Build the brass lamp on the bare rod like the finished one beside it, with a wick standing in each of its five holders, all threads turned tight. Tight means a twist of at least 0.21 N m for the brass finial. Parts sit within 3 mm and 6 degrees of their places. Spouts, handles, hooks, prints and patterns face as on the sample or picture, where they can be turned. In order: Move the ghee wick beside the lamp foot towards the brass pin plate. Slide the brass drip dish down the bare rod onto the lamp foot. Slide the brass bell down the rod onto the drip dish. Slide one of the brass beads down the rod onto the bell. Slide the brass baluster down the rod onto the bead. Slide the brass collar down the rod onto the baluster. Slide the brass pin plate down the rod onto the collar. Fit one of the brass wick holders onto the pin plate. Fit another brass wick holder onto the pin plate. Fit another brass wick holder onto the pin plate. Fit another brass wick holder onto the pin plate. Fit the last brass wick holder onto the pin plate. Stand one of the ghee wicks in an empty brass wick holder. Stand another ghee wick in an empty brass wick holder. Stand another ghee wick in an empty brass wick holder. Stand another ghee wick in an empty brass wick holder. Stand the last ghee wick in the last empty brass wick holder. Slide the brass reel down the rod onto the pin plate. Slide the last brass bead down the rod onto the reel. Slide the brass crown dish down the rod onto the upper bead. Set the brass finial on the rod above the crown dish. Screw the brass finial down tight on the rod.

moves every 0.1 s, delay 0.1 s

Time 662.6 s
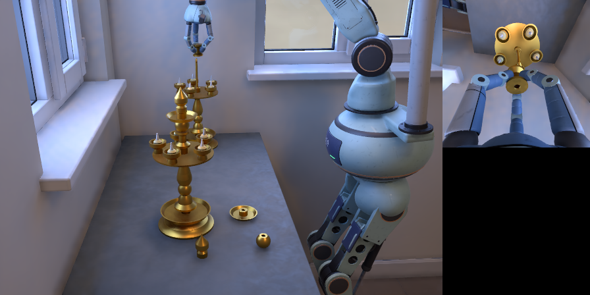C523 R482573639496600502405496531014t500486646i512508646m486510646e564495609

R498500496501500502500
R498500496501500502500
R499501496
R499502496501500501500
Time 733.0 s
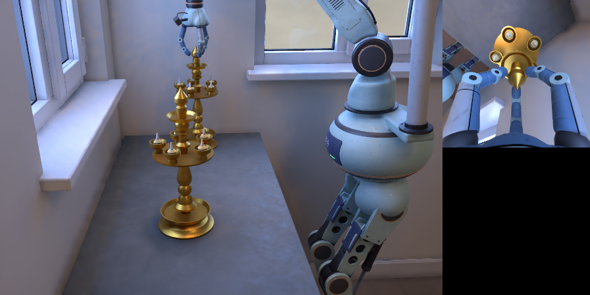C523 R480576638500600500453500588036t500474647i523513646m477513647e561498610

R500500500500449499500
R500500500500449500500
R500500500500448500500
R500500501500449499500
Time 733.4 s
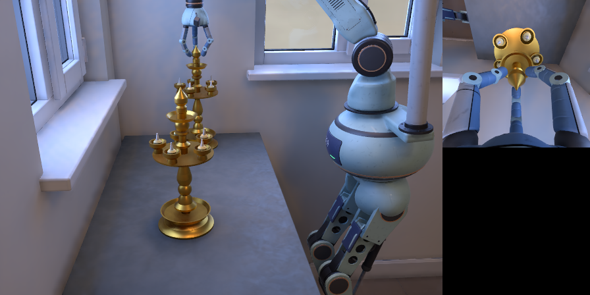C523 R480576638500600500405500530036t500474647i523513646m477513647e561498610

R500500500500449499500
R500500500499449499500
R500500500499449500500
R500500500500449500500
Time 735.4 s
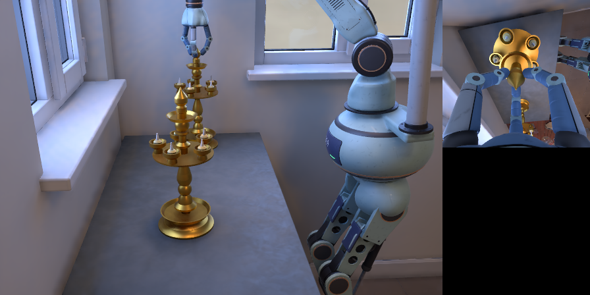C523 R480576638500600500579500439027t500479646i518511646m481511646e561498610

R501500500500524500500m509494496
R501500500500539500500
R501500500500548500500
R500500500501552500500t500510497i490495496m511493496
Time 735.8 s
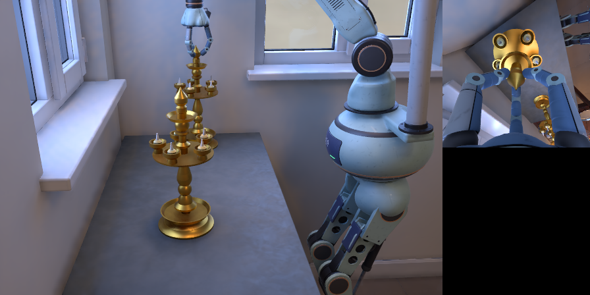C523 R480576638500600500546500411026t500479646i518510646m481511646e561498610

R500500500501551500500t500511496i489494495m512492495
R501500500500550501500t500512495i488493494m513491493
R501500500500551501500i487493494
R501500500500551500500t500511495
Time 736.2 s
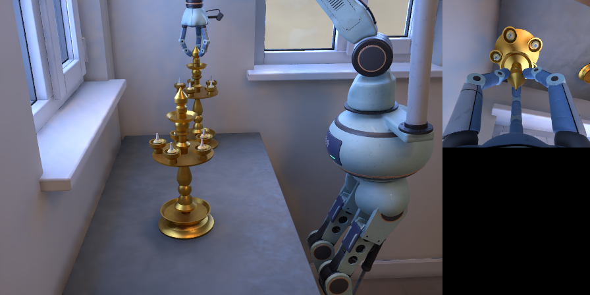C523 R480576638500600500472500404026t500479647i518511646m482511646e561498610

R500500500500552500500
R500500500500552500500
R500500500500551500500
R500500500501551500500
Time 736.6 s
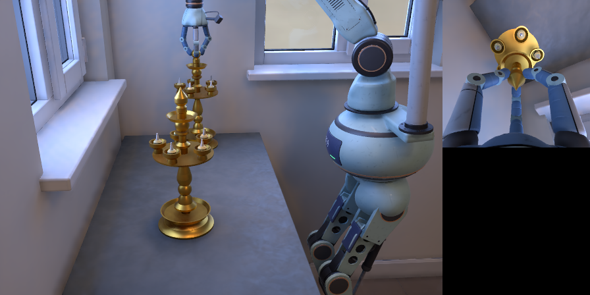C523 R480576638500600500413500451026t500479646i518511646m482511646e561498610

R500500500501552501500
R501500500500551501500
R501500500500551501500
R500500500500550500500
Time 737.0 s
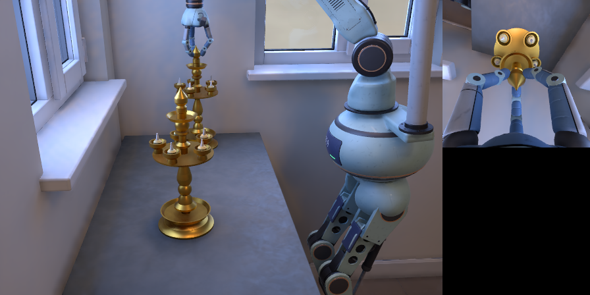C523 R480576638500600500406500535026t500480646i518511646m482511646e561498610

R500500500500551500500
R500500500500551500500
R500500500501551500500
R501500500501551501500
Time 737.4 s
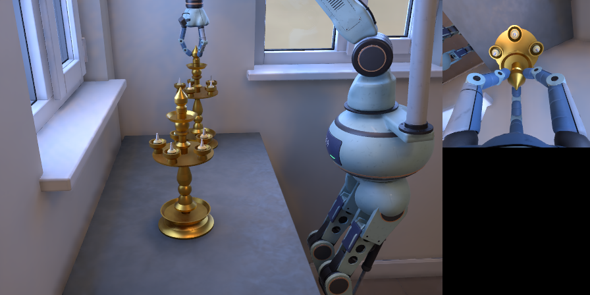C523 R480576638501600500457500590026t500479646i518511646m482511646e561498610

R501500500501552501500
R501500500500552500500
R500500500500551500500
R501500500500552501500
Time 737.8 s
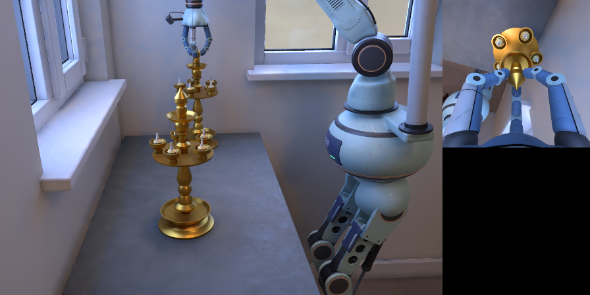C523 R480576638500600500533500595026t500479646i518511646m482511646e561498610

R501500500500552501500
R501500500500551500500
R500500500500551500500
R501500500501552500500
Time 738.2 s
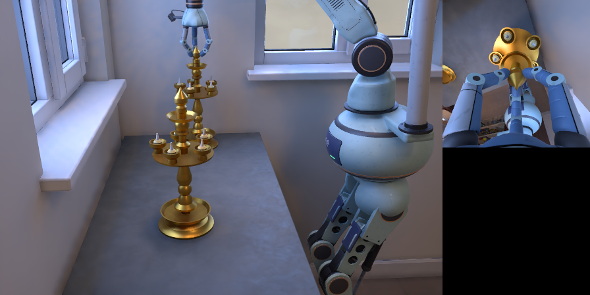C523 R480576638500600500585500553026t500479646i519510646m482511646e561498610

R501500500501543500500t500506498i493496497m506495497
R500500500500531500500t500501500i500500501m501500500
Rt500498500i502501500m498501500
R501500500500495500500t500496500i503502500m497502500
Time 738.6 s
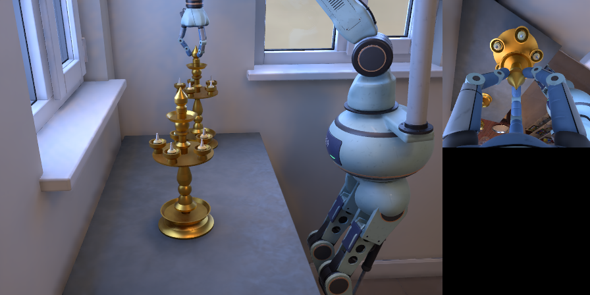C523 R480576638500600500600500499029t500477647i520511647m481512646e561498610

R501500500500477500500
R500500500500461499500
R499500500500451499500
R499500500500449500500i501501500m499500500
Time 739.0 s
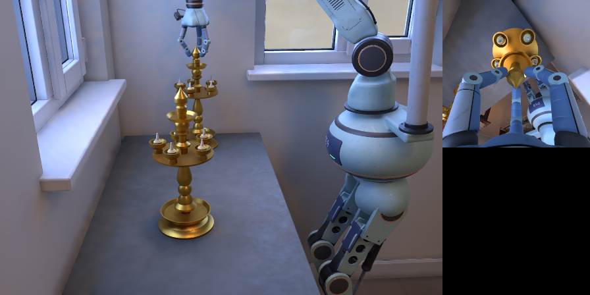C523 R480576638500600500587499549034t500474647i522512646m479513646e561498610

R500500500499450500500
R501500500499449499500t500499500m499500500
R500500500500449499500
R500500500500448500500
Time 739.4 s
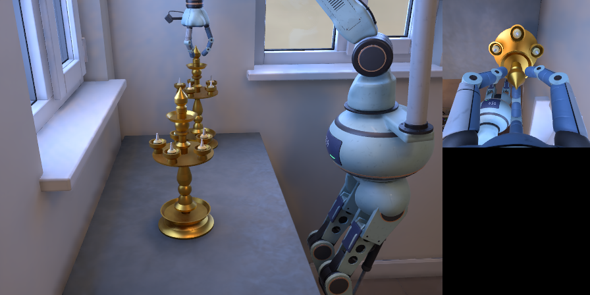C523 R480576638501600500528500596036t500474647i523513646m478513646e561498610

R500500500500449500500
R500500500500449499500
R500500500499449499500
R500500500499449499500
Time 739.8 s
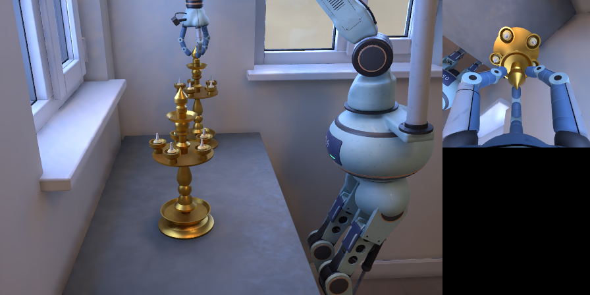C523 R480576638500600500462500593036t500473647i523513646m478513646e561498610

R500500500500449500500
R500500500500449500500
R500500500500448499500
R500500500500448499500
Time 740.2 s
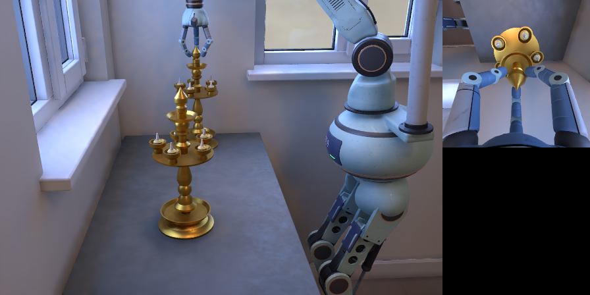C523 R481576638500600500408500540036t500473647i523513646m478513646e561498610

R500500500499449500500
R500500500499450500500
R500500500500450499500
R500500500500449499500
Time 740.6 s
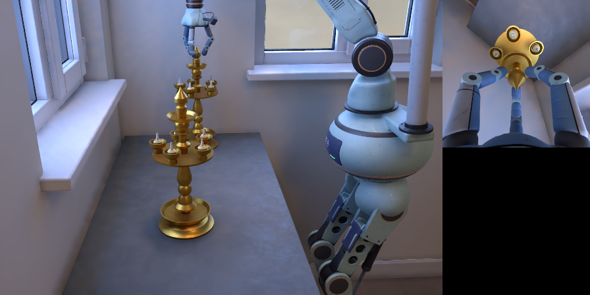C523 R480576638500600500407500464036t500473647i523513646m478513646e561498610

R500500500500449500500
R500500500500449500500
R500500500500450499500
R500500500500449499500
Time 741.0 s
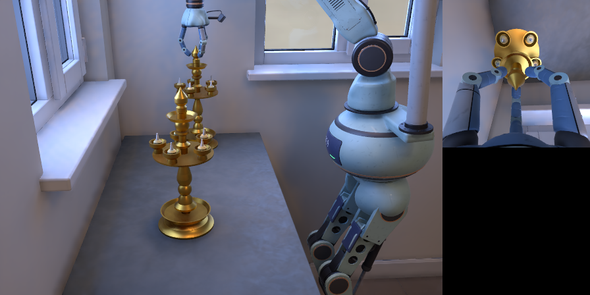C523 R481576638500600500458500409036t500473647i523513646m478513646e561498610

R500500500500449500500
R500500500500449500500
R500500500500449499500
R500500500500449499500
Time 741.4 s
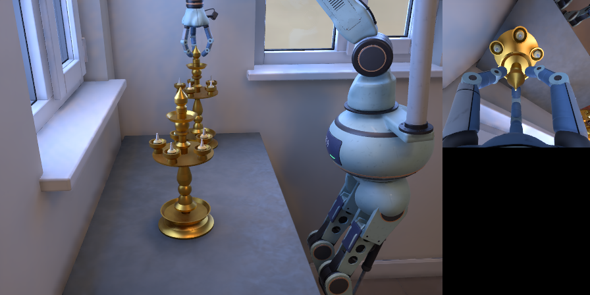C523 R480576638500600500541500409036t500473647i523513646m478513646e561498610

R500500500499455500500t500506500i496498500m504498500
R500500500499470500500
R500500500500483500500t500506500i496498500m504498500
R500500499500493500500t500501499i496498500m504498500
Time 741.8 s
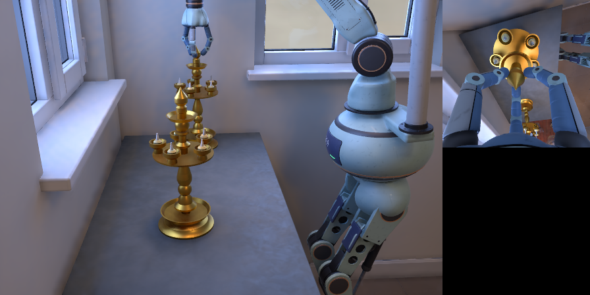C523 R480576638500600500578500438029t500477647i520511646m480512647e561498610

Rt500500499i496498500m499500500
Rt500506498i496498498m504498498
Rt500511497i492496496m508496496
R500501500500504500500t500515494i486492492m515492493
R500500500500511500500t500520490i478487487m522487487
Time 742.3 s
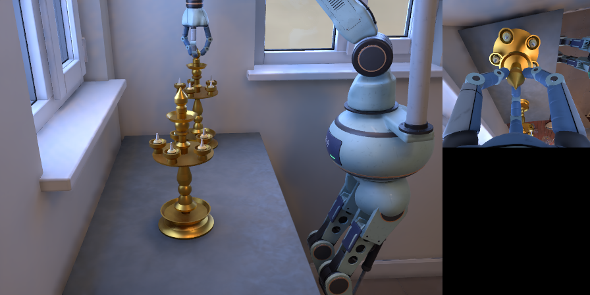C523 R480576638500600500580500441027t500478647i518510647m481511646e561498610

R501500499500524500500t500524487i473484482m527484482
R501500499500539500500t500526486i470483479m529482480
R501500499500548500500t500524488i473486482m526483483
R501500500501551500500t500526485i470484479m528482480
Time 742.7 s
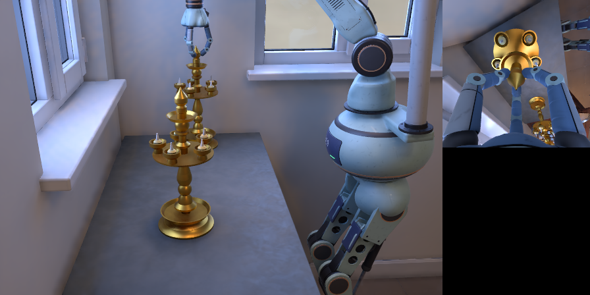C523 R480576638500600500555500416025t500480647i518509646m483511646e561498610

R501500500501551500500
R501500499500552500500t500526486
R501500499500550501500
R500500500500550501500
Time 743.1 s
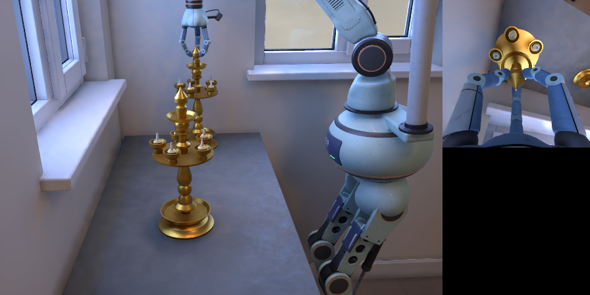C523 R480576638500600500480500402024t500480646i518509646m482511646e561498610

R500499500500551500500
R500500500500551500500
R501500500500550500500
R501500500500551501500
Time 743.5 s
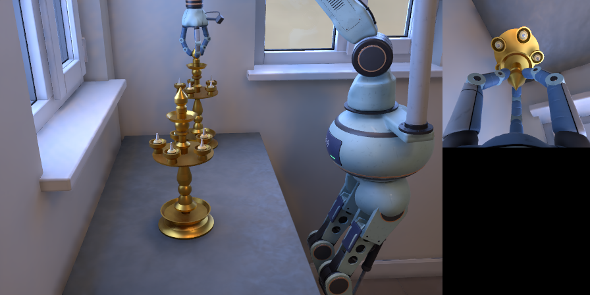C523 R480576638500600500418500443024t500480646i518510646m483511646e561498610

R500500500501552500500
R500500500500551500500
R500500500500551501500i470484479m528480480
R501500500501552501500
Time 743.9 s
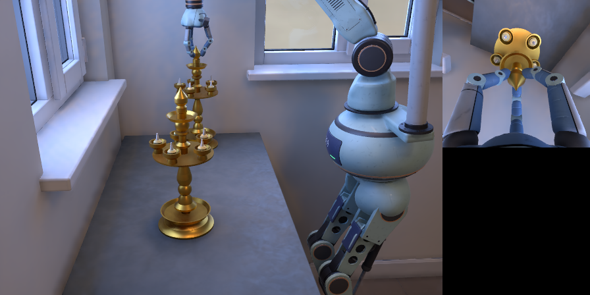C523 R480576638500600500403500525024t500480646i518510646m483511646e561498610

R500500500501546500500
R500500500500535500500
R501500500500528500500t500523488i472486482m525481482
R501500500500525500500t500518491i478489487m519484487
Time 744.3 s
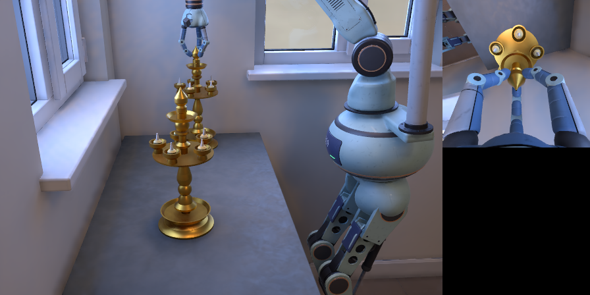C523 R480576638500600500432500573024t500480646i518510646m483511646e561498610

R501500500500525500500t500520490i475488485m522483485
R501500500500525501500t500523488i472486482m525481483
R501500500501525500500t500525486i469485479m527479480
R501500500501525500500
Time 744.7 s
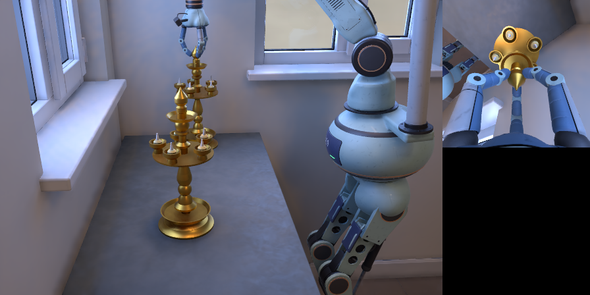C523 R480576638500600500468500595024t500480646i518509646m483512646e561498610

R500500500500526500500
R501500500500525500500
R501500500500526500500
R500500500500526500500
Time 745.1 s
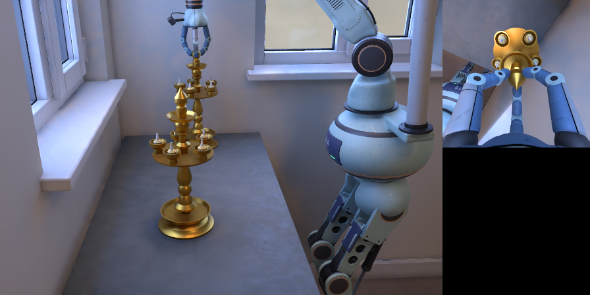C523 R480576638500600500505500600024t500480646i519509646m484512646e561498610

R500500500500522500500i467488479m524477480
R500500500501515500500
R500500500501510500500
R500500500500509500500
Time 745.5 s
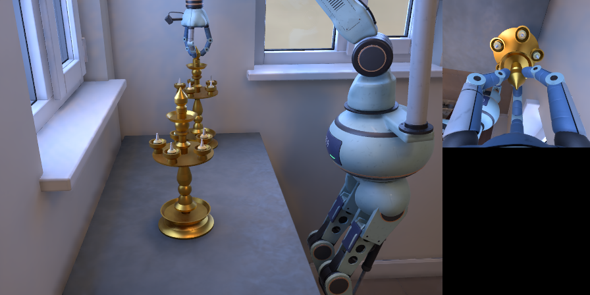C523 R480576638500600500532500595024t500480646i519508646m484512646e561498610

R500500500500509500500
R500500500500509500500i466489478m523476480
R500500500500509500500
R500500500500509500500
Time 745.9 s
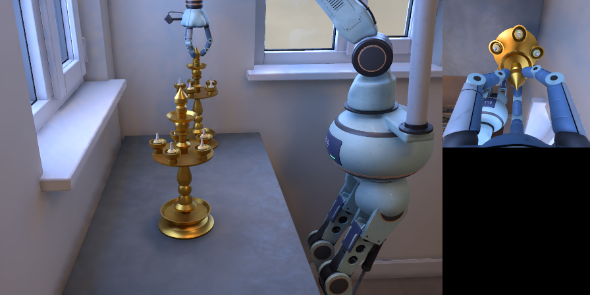C523 R480576638500600500544500590024t500480646i519508646m484512646e561498610

R500500500500510500500t501525486i466490478m523475480
R500499500500510500500
R500500500500509500500
R501500500501509500500t501525486i465491478m522474480
